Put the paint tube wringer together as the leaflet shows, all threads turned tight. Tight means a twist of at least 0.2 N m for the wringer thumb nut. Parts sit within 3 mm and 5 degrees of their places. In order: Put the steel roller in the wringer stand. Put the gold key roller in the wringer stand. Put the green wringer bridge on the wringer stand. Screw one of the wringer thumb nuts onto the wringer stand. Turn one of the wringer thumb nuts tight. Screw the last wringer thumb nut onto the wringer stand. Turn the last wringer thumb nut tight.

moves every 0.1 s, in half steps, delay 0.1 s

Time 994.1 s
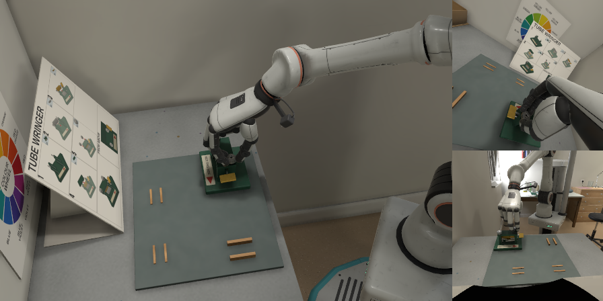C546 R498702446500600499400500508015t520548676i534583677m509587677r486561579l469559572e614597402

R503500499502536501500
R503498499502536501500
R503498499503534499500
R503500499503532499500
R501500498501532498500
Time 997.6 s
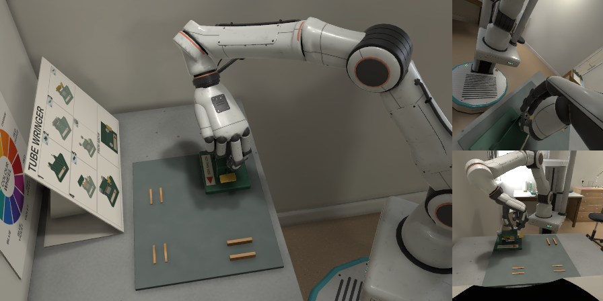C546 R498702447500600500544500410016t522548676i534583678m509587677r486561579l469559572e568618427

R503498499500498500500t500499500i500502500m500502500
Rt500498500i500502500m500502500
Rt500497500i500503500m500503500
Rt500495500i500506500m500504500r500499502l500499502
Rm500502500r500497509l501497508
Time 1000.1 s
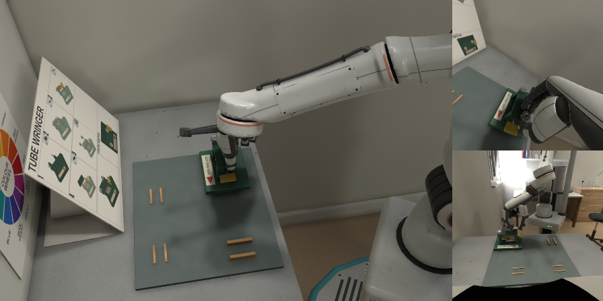C546 R497702446501600500487500599030t521541677i534591678m509592678r486557594l469555584e599599402

R507496500501422503500
R504498500499434502500
R504498500498444503500
R503496502500454504500
R503496502500462504500
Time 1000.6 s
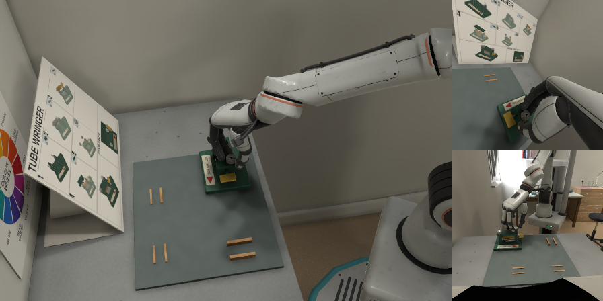C546 R498702446501600500429500570030t521541677i534591678m509592678r486557594l469555584e616597401

R503498502499464502500
R503498502499464502500
R501498503499464502500
R502498504499466502500
R502498504499468502500
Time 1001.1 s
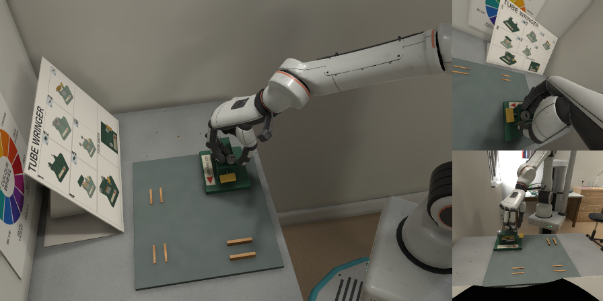C546 R498702446500600501409500541030t521541677i534591678m509592678r486557594l469555584e618597400

R502498501499466502500
R502500501497466501500
R503500502497466501500
R503498502497464501500
R502498501498458499500
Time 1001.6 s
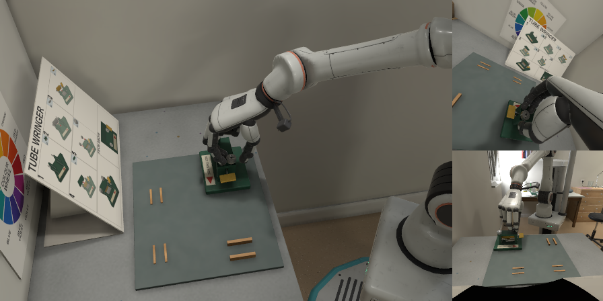C546 R499702446500600501400500510030t521541677i534591678m509592678r486557594l469555584e616597401

R501498503500452500500
R501498503499450502500
R501500503497442501500
R501500503497430498500
R501500503497422498500
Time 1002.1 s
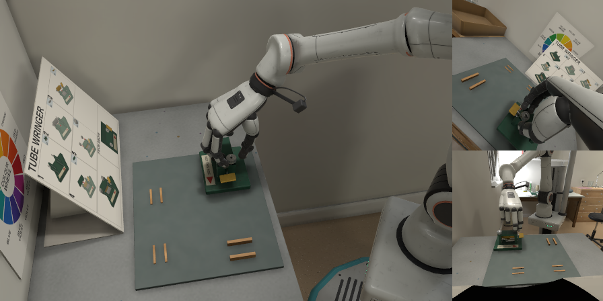C546 R499702447499600502408500461030t521541677i534591678m509592678r486557594l469555584e608598407

R501500503498416499500
R502502504499422497500
R501502503498440496500
R501502503498462496500t500504500i499497500m500496500
R502500501498484496500t500510500i499491500m500491500
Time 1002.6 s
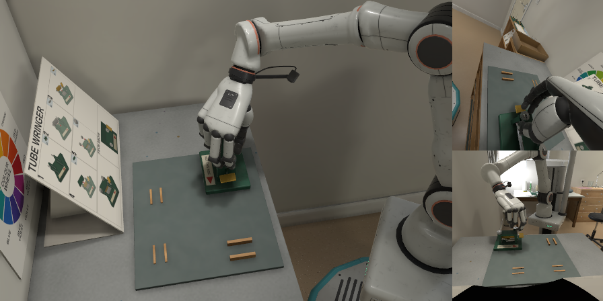C546 R498702447498600501453500412030t521541677i534591678m509592678r486557594l469555584e591604420

Rt500505499i499498500m500498500r500500499
Rt501513496i499495498m500495497r500501496l501501497
Rt502522492i499492496m500491495r500500496l501501496
Rt502522492i499490496m499489495r500500496
R503498499t501517495i499492498m499491497r500500496l501501497
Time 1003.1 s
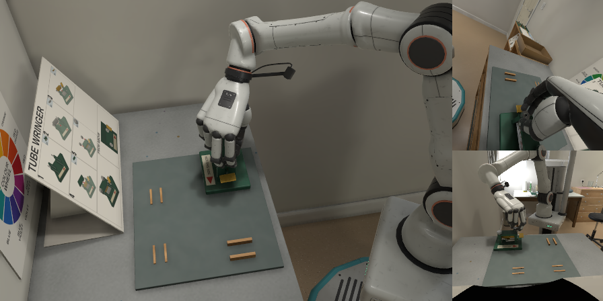C546 R498702447499600501456500410016t522549675i533586677m509588677r486557590l470556581e588605422

Rr500500496l501501497
Rr500501496l501501497
R503498499500506500500t501517495i498492498m500490497r500501496l500501497
R503498499500526500500
R504498498500548500500t501518494r499501496l500501497
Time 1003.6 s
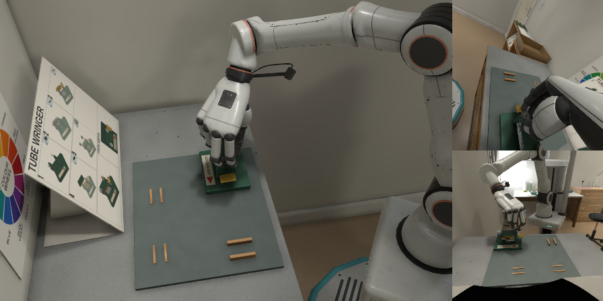C546 R499702447500600500452500412016t521549676i533585677m508587677r486558584l470558576e589605422

R504498498502572501500t502519494i499491497m500490496l500501497
R504498498502586501500t502523492i499490497m500488495r499501497
R504498498502584504500t503525491i498488496m500487494r500502498
R504500498502576504500t503527490m500486494l500500499
R504498498503564502500r500502499
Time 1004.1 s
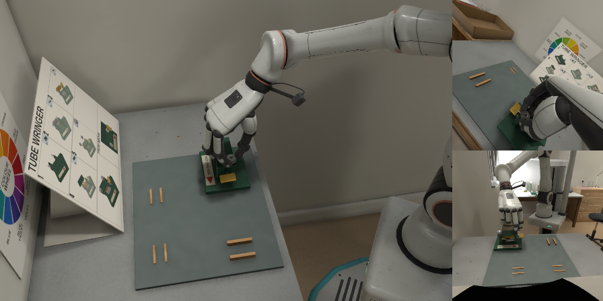C546 R499702447500600500407500464015t521550676i534584677m508587677r486560580l469559573e604599410

R501498498503552502500
R503500499502546501500
R503500499502544501500
R503500499502542501500
R503500499503536499500
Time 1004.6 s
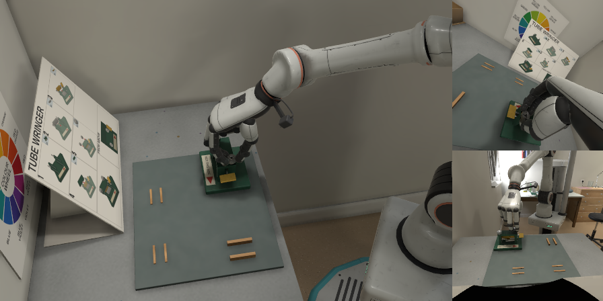C546 R499702446500600499401500512015t521550675i534585677m509587678r486561579l469559572e614597402

R501500498503534499500
R501500498503534499500
R503500499502532501500
R502500501500532500500
R500500500501534498500
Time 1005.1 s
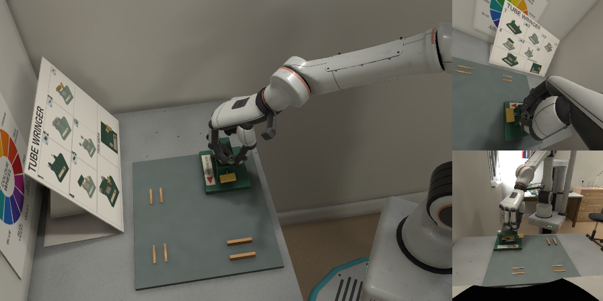C546 R498702446499600500410499543015t521550675i534585677m509587678r486561579l469559572e619597400

R501500498501538498500
R500500500501538498500
R500500500501538498500
R502498501500540500500
R502500501500552500500t504526490i497488495m499485493
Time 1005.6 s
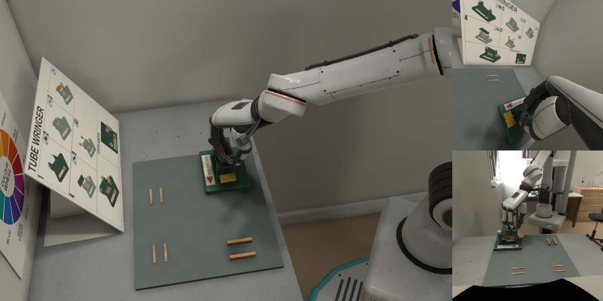C546 R498702446499600500430499572015t521550675i534585677m509587678r486561579l469559572e617597400

R500500500501568498500
R500498500501580498500
R499498502501588498500
R499498502499592497500
R499498502499594497500
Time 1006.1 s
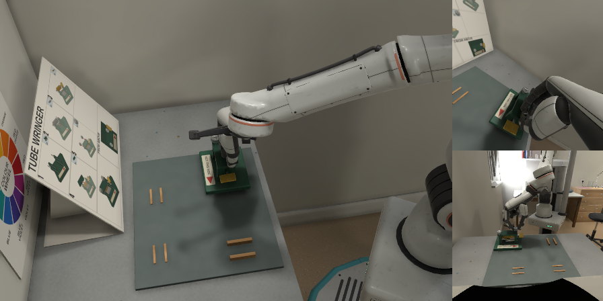C546 R498702446498600500495499600015t523550675i533585677m508586677r486561579l469559572e603598402

R501498503499594497500
R500498504498592499500
R502498504498594499500t501526490m500487494
R502498504497594498500
R502498504497594498500
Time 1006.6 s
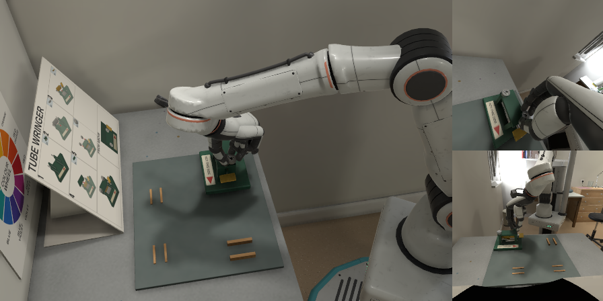C546 R497702446499600502575500566015t523550676i533585677m508586677r486561579l469559572e577607405

R504498505496596500500
R505498503497594501500
R505498503497594501500
R505498503497594501500
R505498503496594502500
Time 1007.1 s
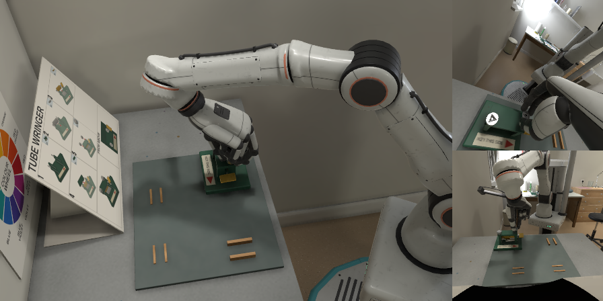C546 R497702447500600502598501482015t522549676i533585677m508586677r486561579l469559572e562619416

R506498501495592504500
R506498501495588504500
R504498500496578502500
R504496500496558502500
R504496500497536505500
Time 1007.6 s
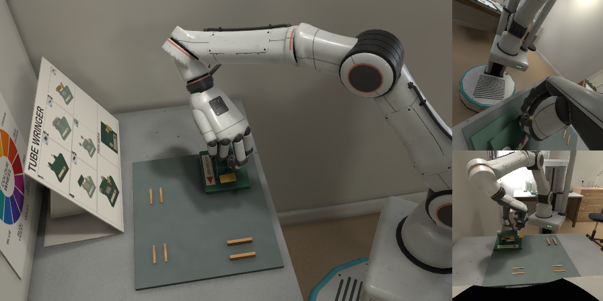C546 R498703447502600501555500416015t521549676i533584677m508586677r486561579l469559572e565620426

R503498499497516505500
Rt501516495i499493498m500492497
R503496499498500503500t500503500i500499500m500499500
Rt500499500i500501500m500501500
Rt500499500i500502500m500501500
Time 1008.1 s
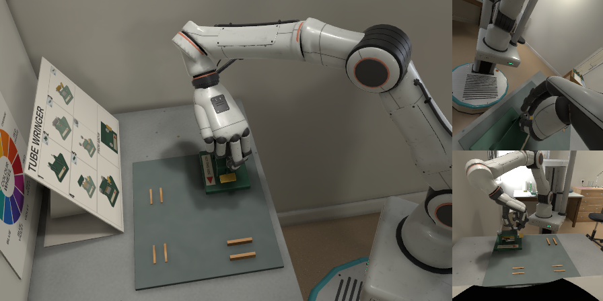C546 R498702447500600500544500410017t520547676i533585677m508587677r486561579l469559572e568618427

Rt501499499i500502499m500502499
Rt501499500i500503500m500502500
Rt500498499m500503499
Rm500502500
Rt500498500m500501500r500499502l500499502
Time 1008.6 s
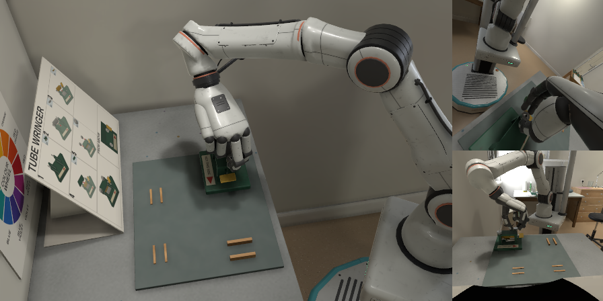C546 R498702447500600500545500411023t521545676i533588677m508590677r486561579l469559572e568618427

R500498500502492501500t500498501i500502501m501501501
R500498500502476501500t500498501r500497508l501497507
R501498498500454500500t501498501i500502501m501501501r500498506l501499504
R500498500500432500500i500502500l501498507
R498498499501418498500r500498505l501499506
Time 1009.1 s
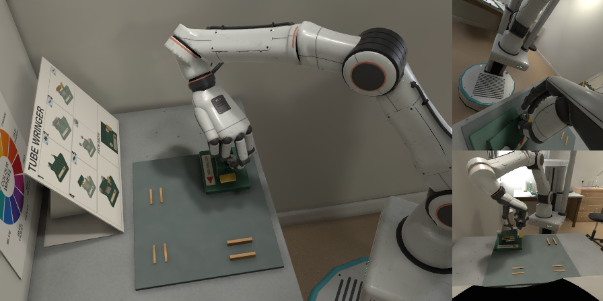C546 R498702447498600500566501425029t521541677i533591678m509592678r486558587l469557578e566619426

R499500497502412497500
R499500497502410497500r500499504
R499500497501410498500r500500502l501500501
R502500497503410499500r500501502
R502498497504408498500r500501502
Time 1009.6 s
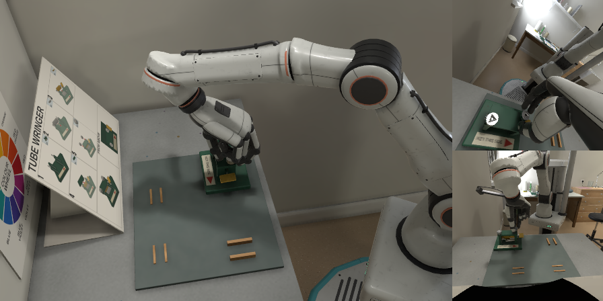C546 R497702447498600499600502498030t522541677i533592678m509592678r486556592l470555584e562619417

R502496497504408498500
R503498499503410499500
R504498498502408501500
R504496498502408501500
R504496498502412501500
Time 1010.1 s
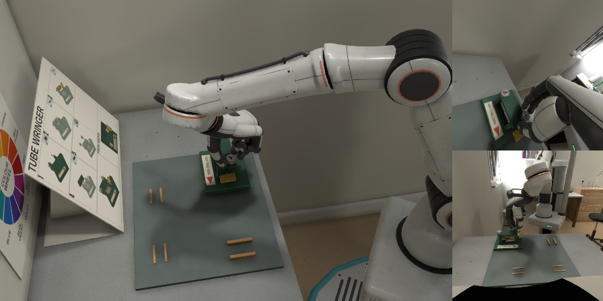C546 R497702446499600499566501575030t522541677i533592678m509592678r486557594l470555585e575608406

R504498498502410501500
R504498498502408501500
R505496499502408501500
R505496499501410503500
R506498497501410503500
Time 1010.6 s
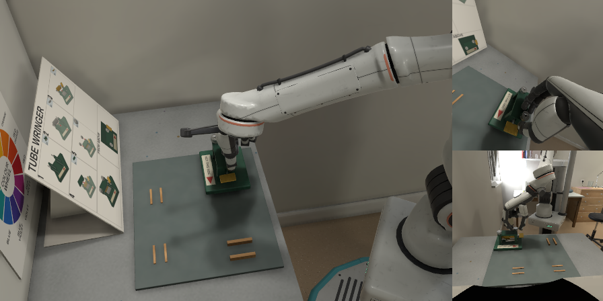C546 R498702446501600500486500599030t522541677i533592678m509592678r486557594l470555585e599599402

R507498500501416503500
R506496501498432503500
R504496500498446503500
R503498502500452504500
R503498502501456503500
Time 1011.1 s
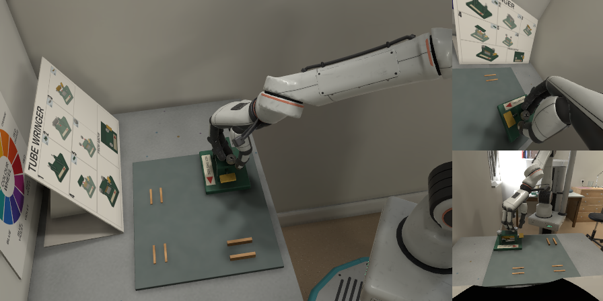C546 R498702445501600500428500569030t522541677i533592678m509592678r486557594l470555585e616597401

R503496502499462502500
R502498504499466502500
R502498504499468502500
R502498501499468502500
R502498501499468502500
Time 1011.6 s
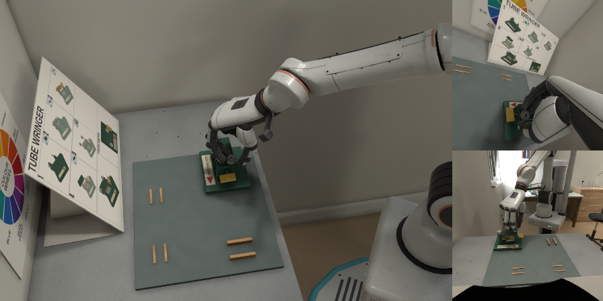C546 R499702446500600501408500540030t522541677i533592678m509592678r486557594l470555585e618597400

R502500504499466502500
R502500504497464501500
R501498503497464501500
R501498503497462501500
R502500501497462501500
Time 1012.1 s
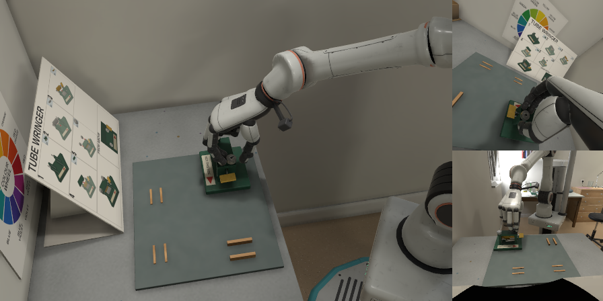C546 R499702446500600501400500507030t522541677i533592678m509592678r486557594l470555585e615597402

R502500501499454502500
R501498503499444502500
R501498503498438499500
R501500503497428498500
R502500504497420498500
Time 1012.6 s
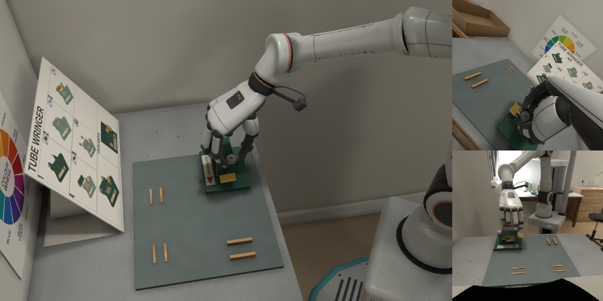C546 R499702446499600502410500456030t522541677i533592678m509592678r486557594l470555585e607598408

R501500505498416499500
R500500504499418497500
R499502502498436496500
R502504501498460496500t500503500i500499501m500497500
R503502502498480496500t500506500i500493501m500495500
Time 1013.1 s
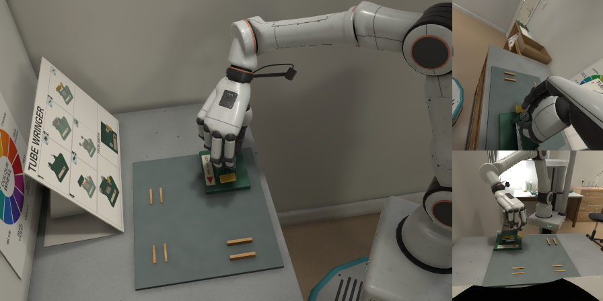C546 R498702447498600501459500409030t522541677i533592678m509592678r486557594l470555585e589605421

Ri500490500m500495500
Rt500505500i500493500m500498500
Rt500505500i500498499m500500499
Rt500505498i499495498m500496498r500500499
Rt501515495i498490497m500491497r500501496l500501497
Rt502523491i498485495m499486495r500500496l501500496
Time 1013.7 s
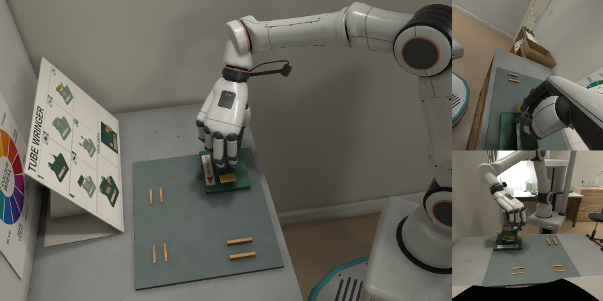C546 R498702447499600500464500407019t522547677i534585678m509589678r486557594l470555585e586606423

Rt503525491r500500496l501501496
R503498499500502500500t502524492r500500496l501501496
R503498499500518500500r500500496
R503498499502540501500t502523492r499501496l500501497
R503498499502564501500i497488496r499501496l500501497
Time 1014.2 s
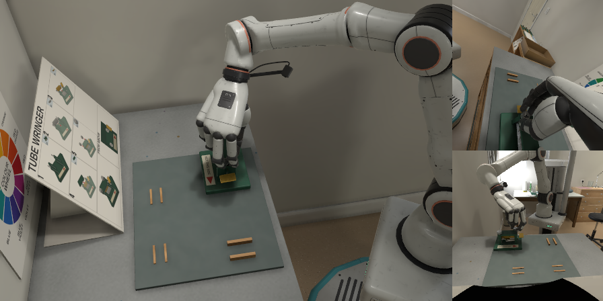C546 R499702447499600500459500409015t521549676i535583678m508587678r486557587l470557578e587606422

R504498498502582501500
R504498498501586503500t503522492i497489496m500489495r500501496l500501497
R504498498501582503500
R503498499502574504500t503521493r500502497l500501497
R503498499503564502500
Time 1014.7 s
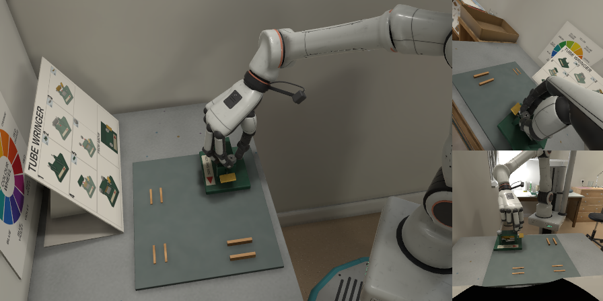C546 R499702447500600499409500458015t521549676i534583678m509587678r486559581l469559574e604599410

R504498498503558502500t503523492i497488495m499488495r499502499
R503500499502552501500
R503498499502540501500
R503498499503536499500t503524492i498486496m500487495
R503498499503534499500t503525491i498485495m500486495
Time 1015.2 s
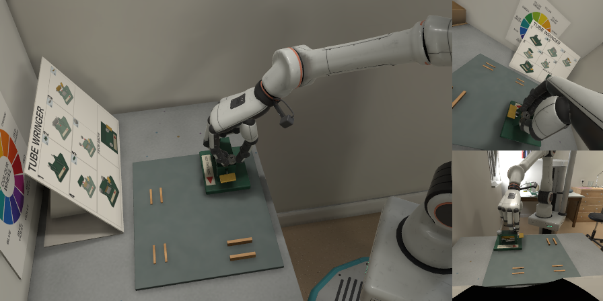C546 R498702446500600499400500509016t522549676i533584678m508587677r485560580l469559572e614597402

R503498499502534501500
R503500499502534501500t503524491i497486495
R503500499503534499500t503523492m499487494
R503498499503532499500
R503498499501532498500t503522493i497487496m499487495
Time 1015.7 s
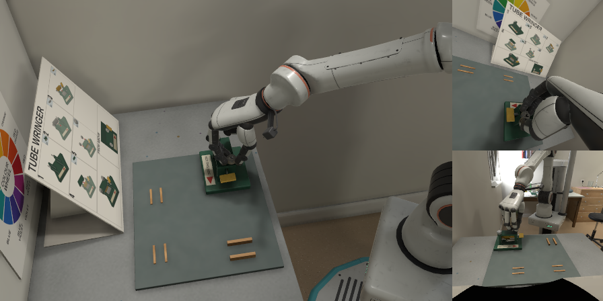C546 R498702446499600500409499541015t522549676i535583678m509587678r485561580l469559572e618597400

R503500499501534498500
R503500499501536498500t503521493
R503500499501542498500m500488495
R503500499501550498500t502519493i497488495
R500498500501556498500t502518494
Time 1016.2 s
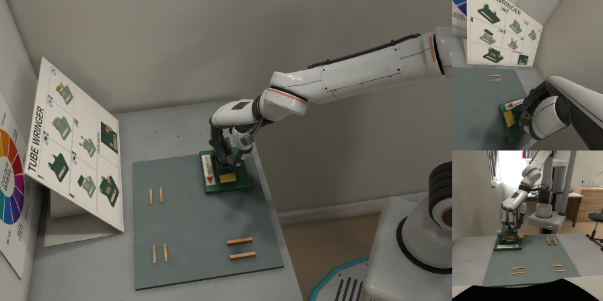C546 R498702446499600500427499569015t522549676i535584678m509587678r485561580l469559572e617597400

R500500500501566498500i497488496m500489496
R500498500501580498500t502520493i497488496m499488495
R500498500501590498500t502521493
R500500500501590498500
R502498501499590497500
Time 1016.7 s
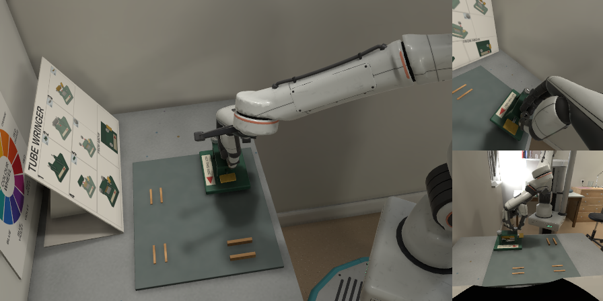C546 R498702446498600500487500599016t522549676i534584678m508587678r485561580l469559572e603599402

R502498501499592497500
R501498503499592497500
R502498501498590499500
R502498501497590498500
R503498502497588498500
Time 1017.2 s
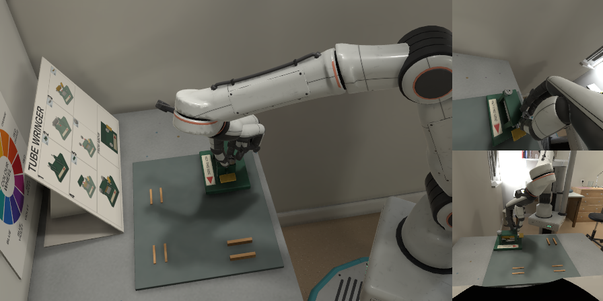C546 R497703446498600501567500574016t522549676i534584678m508587678r485561580l469559572e578607405

R503498502498588499500
R503498502497588501500
R503498502497590501500
R503498502497590501500
R503498502497588501500
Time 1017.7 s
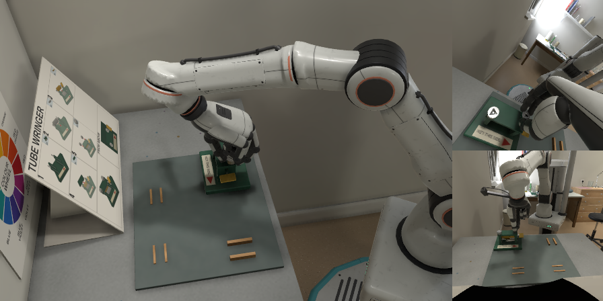C546 R497703447499600501600501497016t522548676i534584678m508586678r485561580l469559572e562619415

R504498500496588502500
R504498500496588502500
R504498500498584503500
R504498500498570503500
R504498500498548503500
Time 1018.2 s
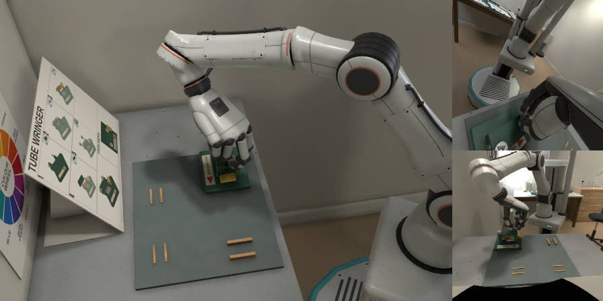C546 R498703447500600501565500424016t522548676i534584678m508586678r485561580l469559572e564620425

R503498499498526503500
Rt501519494i498489496m500491496
R503498499501500503500t500508498i499495499m500496499
Rt500499500i500501500m500501500
hold
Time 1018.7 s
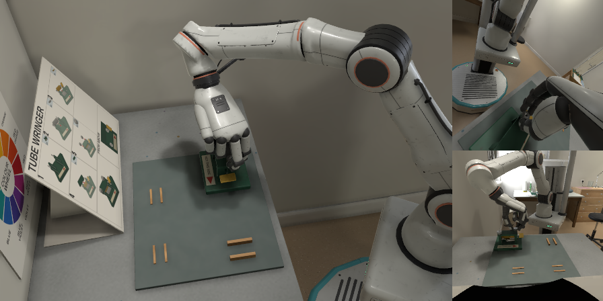C546 R498703447500600500544500410016t522548676i534584678m508587678r485561580l469559572e568618427

Rt500499500i500502500m500502500
Rt500499500i500502500m500502500
Rt500497500i500504500m500504500
Rt500494500i500507500m500504500r500500504l501498505
Rt500496500i500505500m500502500r500498505l500498504
Rr500497510l501497508
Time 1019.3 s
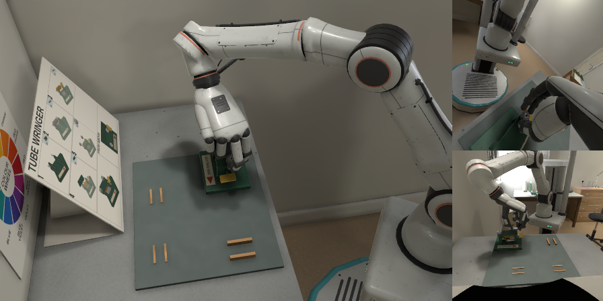C546 R498703447499600500545501411027t522543677i534590678m508592678r485560581l469559573e568618427

R500496500500486500500m501500500l500499505
R500496500500466500500r500500505l501500504
R501496498500444500500r500500503l501500502
R501498498500426500500r500500503l501500502
R499500497501416498500l500500502
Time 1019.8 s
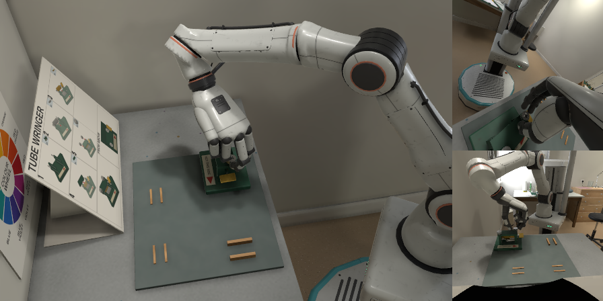C546 R498702447498600500565501424030t522541676i534592678m509592678r486558591l469556582e565620425

R498500496502410497500l500500502
R499500497502410497500
R501500498504410498500l501499501
R501498498503410499500
R502496497503408499500
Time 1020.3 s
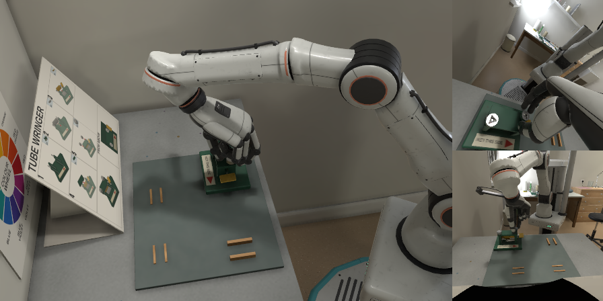C546 R497702447498600499600501496030t522541676i534592678m509592678r486558593l469556584e563619416

R502496497503408499500
R502496497503410499500
R504498498503408499500
R504498498503410499500
R504496498502410501500
